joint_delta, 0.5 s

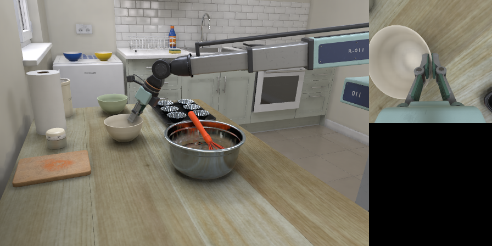R joints 28 82 165 174 2 -51 15, 857 -417 65, 47 -21 -86, -65 -74 -18, 5. Torso joints 666. Camera 1027 605 428, -33 -88 -35, -94 34 2

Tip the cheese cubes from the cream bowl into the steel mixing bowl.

R501496501501501505498495
